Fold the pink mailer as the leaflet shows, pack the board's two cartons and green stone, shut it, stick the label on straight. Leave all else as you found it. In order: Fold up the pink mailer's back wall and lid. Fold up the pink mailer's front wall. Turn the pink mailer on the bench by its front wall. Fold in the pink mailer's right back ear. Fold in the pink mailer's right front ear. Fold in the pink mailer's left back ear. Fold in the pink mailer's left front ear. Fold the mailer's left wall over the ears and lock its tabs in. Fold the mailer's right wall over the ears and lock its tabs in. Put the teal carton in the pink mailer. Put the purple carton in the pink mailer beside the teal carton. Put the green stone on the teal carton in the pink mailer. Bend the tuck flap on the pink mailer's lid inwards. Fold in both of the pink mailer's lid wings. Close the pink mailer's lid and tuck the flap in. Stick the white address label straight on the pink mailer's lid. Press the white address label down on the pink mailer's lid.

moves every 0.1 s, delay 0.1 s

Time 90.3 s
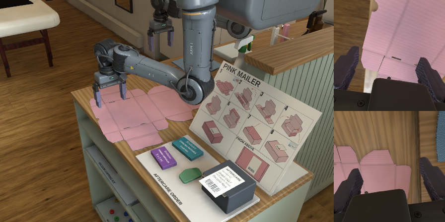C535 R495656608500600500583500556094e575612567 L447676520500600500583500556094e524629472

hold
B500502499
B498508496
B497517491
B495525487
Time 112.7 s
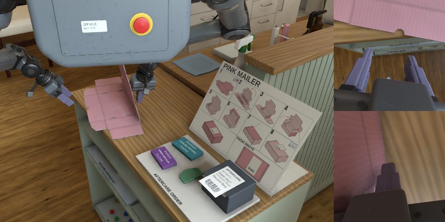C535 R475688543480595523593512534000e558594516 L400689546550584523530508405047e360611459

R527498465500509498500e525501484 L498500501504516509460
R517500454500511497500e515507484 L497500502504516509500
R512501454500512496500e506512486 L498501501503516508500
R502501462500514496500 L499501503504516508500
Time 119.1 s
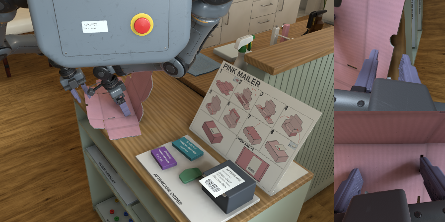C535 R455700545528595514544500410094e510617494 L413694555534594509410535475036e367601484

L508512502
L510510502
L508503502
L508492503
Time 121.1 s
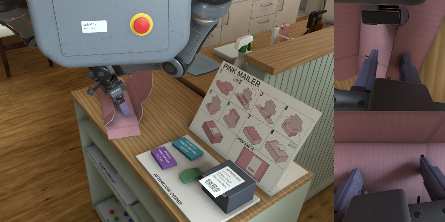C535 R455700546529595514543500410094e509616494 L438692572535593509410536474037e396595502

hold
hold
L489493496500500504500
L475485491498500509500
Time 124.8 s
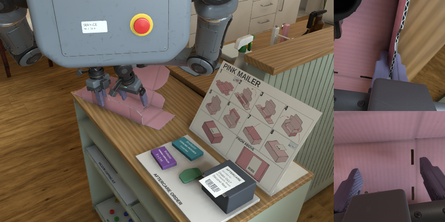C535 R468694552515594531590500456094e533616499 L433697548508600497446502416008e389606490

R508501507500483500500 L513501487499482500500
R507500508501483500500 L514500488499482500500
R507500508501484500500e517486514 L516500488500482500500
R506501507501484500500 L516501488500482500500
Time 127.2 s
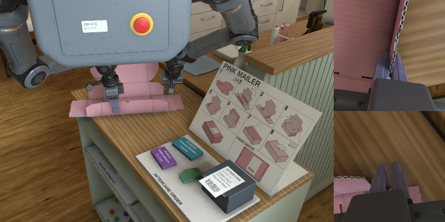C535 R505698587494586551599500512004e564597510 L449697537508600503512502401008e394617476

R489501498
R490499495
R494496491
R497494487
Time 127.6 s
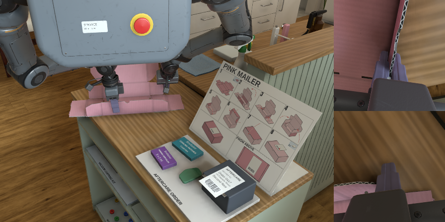C535 R501698586494586551599499512000e559598512 L449697537508600503512502401008e394618476

R496493485
R496494483
R494495479
R491497475
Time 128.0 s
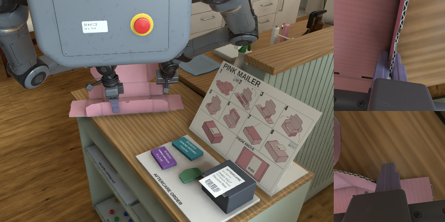C535 R500695580494586551599499512000e563597511 L449697537509600503512502401008e394618476

R486498476
R481499480e496502500
R476500486
R473502491
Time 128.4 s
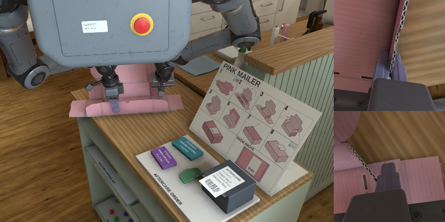C535 R494694572494586551599500512000e565598509 L449697537509600503512502401008e394618476

R474504494498500500500
R476506496497500500500
R478506499
R477506500499500500500
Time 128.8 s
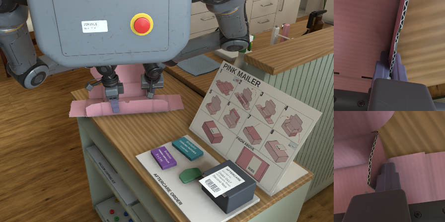C535 R483696570494587549599500512000e557602510 L449697537509600503512502401008e394618476

R477505501e478503505
R482503497498499500500
R496500478493500499500
R511499460489500499500
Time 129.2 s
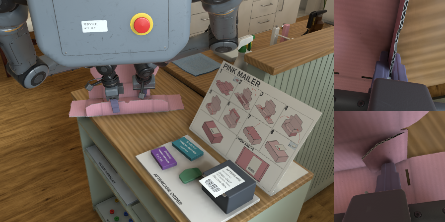C535 R475697569495588547599500512000e548604511 L449697537508600503512502401008e394617476

R525499459488500499500e525503487
R535500468488500498500
R542501481489500498500
R547502491490500499500
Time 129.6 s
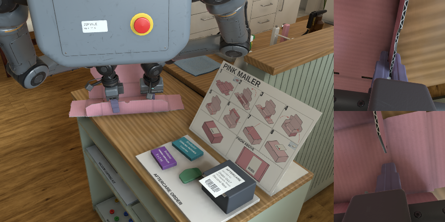C535 R487697554496595530599500512000e557605506 L449697536509600503512502401008e394618476

R549503495491500499500e527489496
R545503489490500499500e523489497
R532503473489500498500e517494494
R514504461488500498500e507500493
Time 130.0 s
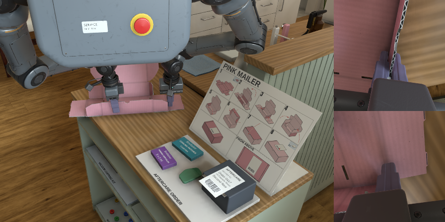C535 R507698549498599516599500512000e569601503 L449697537509600503512502401008e394618476

R492504464488500499500e489507500
R477502480490500499500
R478500504495500499500
R485500521
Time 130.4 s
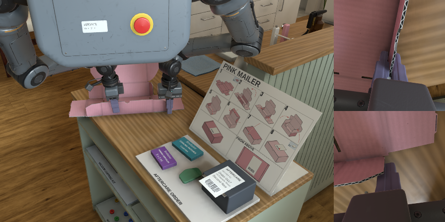C535 R503699538500600501599500513000e566603503 L449697536509600503512502401008e394618476

R484500525
R477500521
R471500514
R469500505
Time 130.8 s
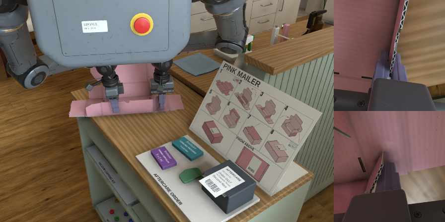C535 R495699548500600500599500513000e555604509 L449697537509600503512502401008e394618476

R469500497500500500500
R471501491
R473501489
R479501489
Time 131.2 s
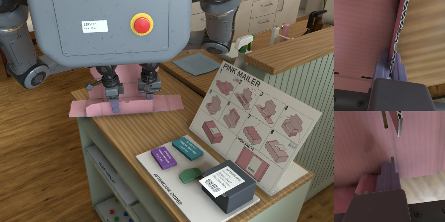C535 R482699547500600500599500513000e544605511 L449697537508600503512502401008e394618476

R490501493
hold
hold
R498501498499499500540 L496512496499500500531
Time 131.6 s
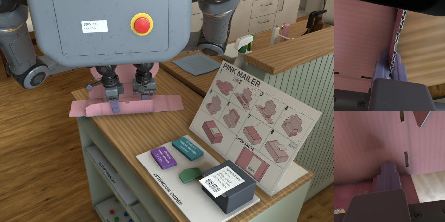C535 R478699546500600501599500512000e540606511 L449697536509600503512502401008e394618476

R494497505499494501540 L496509496
R490494512500488503540 L496506496
R491493514501486503540e495489511
R492496510501486502540e496490510 L496502496500500501500
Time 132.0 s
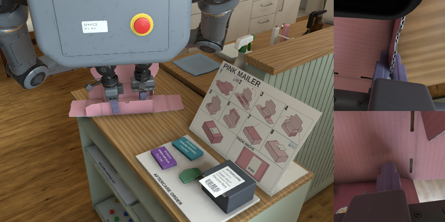C535 R476697549498600500597502524005e538605513 L448698536509600502512501401013e394618476

R494498507501485503540 L501478496503500500500
R497499504501485503534 L501458496506499500500
R498500502502486502500 L495460496507495501500
R498501501502486502500 L488471498507491501500
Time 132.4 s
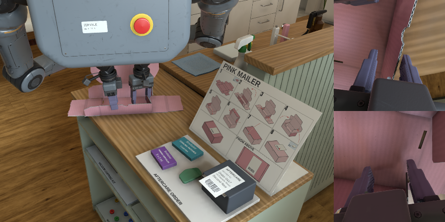C535 R473696552494600501589505546060e538601516 L448686534508599509514508401039e392619473

R498500501502486503500 L484484500505486500500
R498500501502486503500 L483492502504483499500
R498501501502486502500 L481496502505482499500
R498501501502486502500 L480497502505482499500
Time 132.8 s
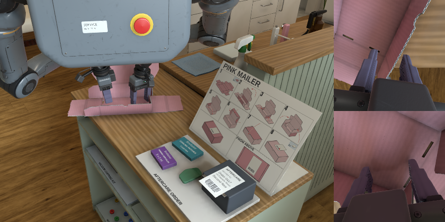C535 R472696552490599502577507564060e540600516 L441680534505598518535515408039e389621467

R498501501502486503500 L479499503504482499500
R499500501502486503500 L480499504505482499500
R498500501502486502500 L480500505505482499500
R497501500502485502500 L480502506505482499500
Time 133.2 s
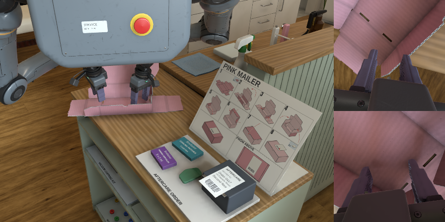C535 R472696553485599503561507579060e542599517 L432679536500596526559521422039e382622460

R498501501502485502500 L481503509505482498500
R499500501502486502500 L482504510505483496500
R498500501502486503500 L483506511505484494500
R498501500502486503500 L483508513506484494500
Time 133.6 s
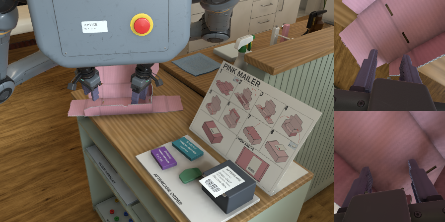C535 R470696553482598502541506591060e542598518 L423681540497594533579522443039e375620456

R498501500502486502500 L484510515506483494500
R498500501502486502500 L484510517506483493500
R498500501502486503500 L485511518506484493500
R499500501502486503500e501493505 L484512518506484493500
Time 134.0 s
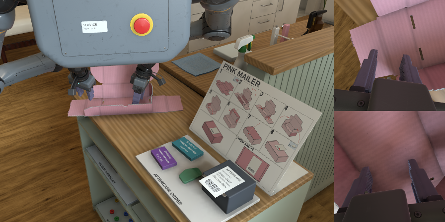C535 R469696553478597501520504598060e543596519 L416685547497592540593517467039e369617454

R499500500502486502500 L484512517505484493500
R498500501502486502500 L484512518505484494500
R498500500502486502500 L484512518506483494500
R498500500502487502500 L486511516506485494500
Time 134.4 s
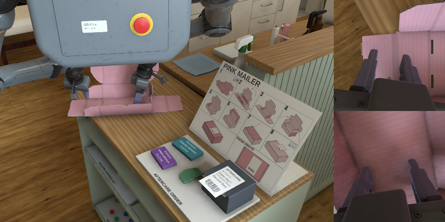C535 R469696553474597498498501600060e543594521 L409690555495589546599509493039e368617455

R499500500501492502500 L491507509504491496500
R499500500500497501500 L496502503
hold
hold
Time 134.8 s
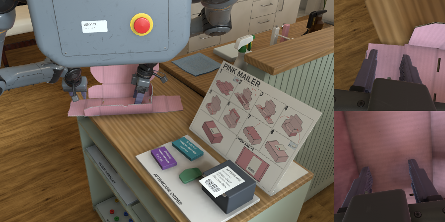C535 R468696553473596497487500599060e543593522 L406693559494587550600504505039e370618455

hold
hold
L501500501
L502500501
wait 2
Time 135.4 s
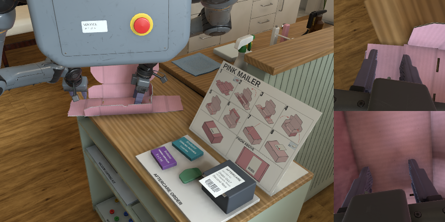C535 R468696553473596497488500599060e543593522 L406693559494587550600505504039e370618455

hold
R500503500 L499503509500499499462e502499509
R499505499500501500500 L499506517
R498506500500502500500 L500506520501499499500
R499506500 L500506518501499499500
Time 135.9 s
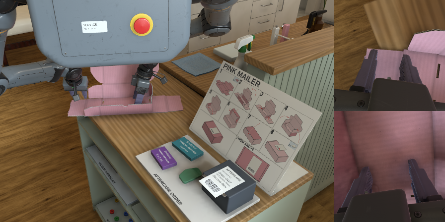C535 R468697553473596497488500599060e542594521 L406694563494587550600504505039e371618459

R499507498500501500500 L499507518501499498500
R498507498500501500500 L499506519
R498506499500501500500 L500506519500499499500
R498507499500501500500 L500506518501498499500
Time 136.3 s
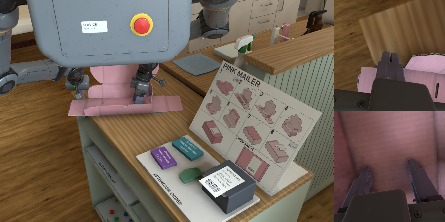C535 R468700553473596497490500600060e541595521 L406697571495586551600501507000e376617465

L505505512
L510502506
L511500502
L507499499
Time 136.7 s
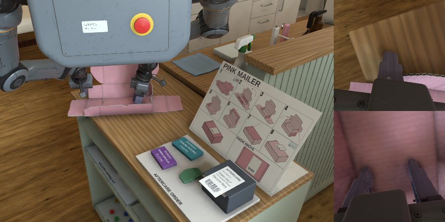C535 R467700553473596497490500600060e540595521 L408699577495586551600500509000e381617471

L508496494
L509494489
L509493486
R498507498500500501500 L509494485
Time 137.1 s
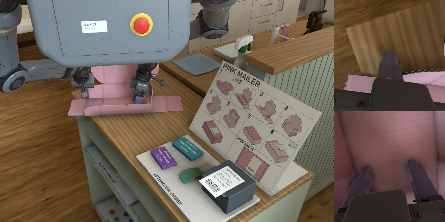C535 R467700553473596498491500600060e540595521 L410697575495586551600501509000e380618469

L511495481
L514497477
L517499479
L519498485e500501495
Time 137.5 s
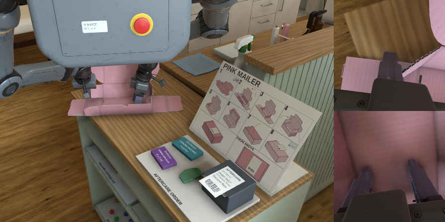C535 R467700553473596498491500600060e540595521 L414695567495586551600500509000e378619462

L523499491e505501502
L525501496499500500500
L526504500498500499500
L523505502497500500500
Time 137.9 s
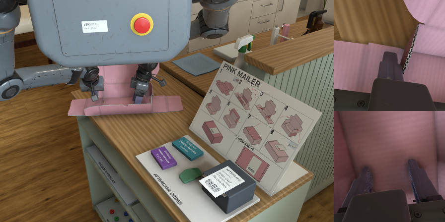C535 R467700553473596498491500600060e540595521 L424695563495586551600500509000e380620462

L521505504
L521505506499500500500
L520505506
L516503503499501500500
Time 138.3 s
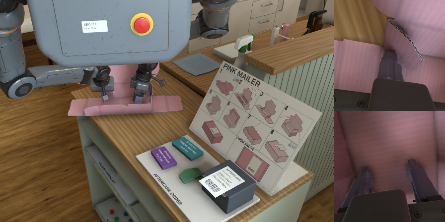C535 R467700553473596498491500600060e540595521 L434697565495587548600500509000e388621467

L507500481494501499500
L497498457489500499500
L481499452487500499500
L469500462487500499500
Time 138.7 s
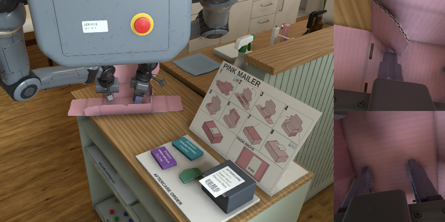C535 R467700553473596498491500600060e540595521 L438697557496591541600500508000e390623463

L457501473488500499500e496506475
L451503480490500499500
L451503480490499500500
L459503473490500500500
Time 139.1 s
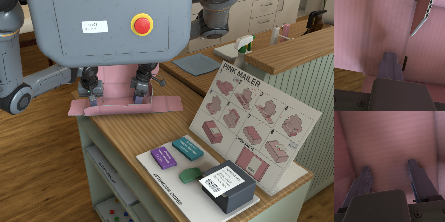C535 R467700553473596498491500600060e540595521 L421697544498597524600500508000e388626451

L477503462490500499500
L496503453489500499500
L517503462489500500500
L527502479490500500500
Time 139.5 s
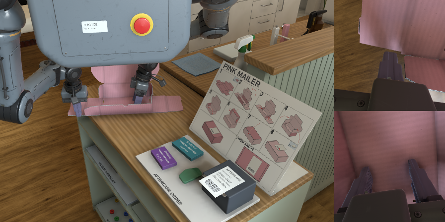C535 R467700553473596498491500600060e540595521 L411698529500600509600499508000e394628441

L518500504494500500500
L504500521
L500499529
L506500529
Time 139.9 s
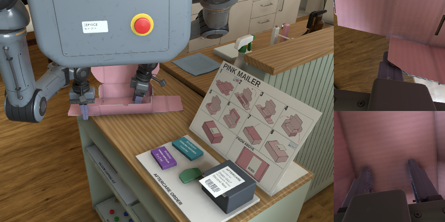C535 R467700553473596498491500600060e540595521 L418699528500600500600500508000e401629445

L513500526
L518499522
L524499516
L526500510
